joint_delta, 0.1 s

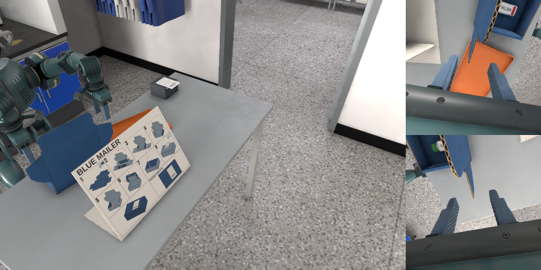R joints 121 9 -115 36 -55 106 -62, 579 -152 255, -5 1 -100, 100 -5 -5, 51. L joints 116 2 -110 21 -63 111 -74, 595 149 255, -4 1 -100, -100 6 5, 50. Torso joints 253. Base. Camera 1485 -365 964, -46 60 -66, 79 61 0

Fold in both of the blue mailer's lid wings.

R498514501532499484514500 L498521502544501482519500 B500500500
